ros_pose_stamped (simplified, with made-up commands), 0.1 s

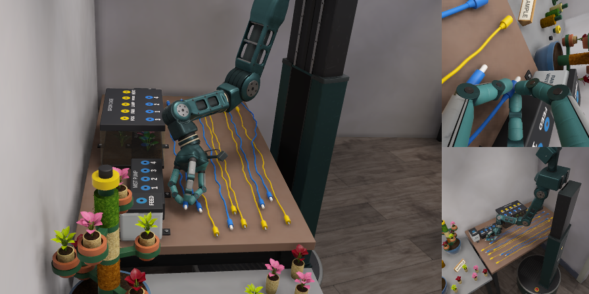R 475 269 824, 42 71 -56, 85 -9 52, 8, tips 0 -14 152, 7 4 149, -13 8 152. Base. Camera 955 1228 1529, -46 -77 -45, -88 47 8
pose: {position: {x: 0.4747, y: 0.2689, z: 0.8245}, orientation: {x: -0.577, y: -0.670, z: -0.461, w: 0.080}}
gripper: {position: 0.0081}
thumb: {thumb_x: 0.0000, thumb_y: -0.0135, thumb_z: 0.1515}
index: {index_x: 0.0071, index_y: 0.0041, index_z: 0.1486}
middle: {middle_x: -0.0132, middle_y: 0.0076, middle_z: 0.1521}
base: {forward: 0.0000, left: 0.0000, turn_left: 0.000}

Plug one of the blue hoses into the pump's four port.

pose: {position: {x: 0.4692, y: 0.2518, z: 0.8398}, orientation: {x: -0.538, y: -0.691, z: -0.482, w: 0.018}}
gripper: {position: 0.0000}
thumb: {thumb_x: 0.0000, thumb_y: -0.0109, thumb_z: 0.1501}
index: {index_x: 0.0081, index_y: 0.0051, index_z: 0.1496}
middle: {middle_x: -0.0088, middle_y: 0.0044, middle_z: 0.1499}
base: {forward: -0.0001, left: 0.0000, turn_left: -0.001}
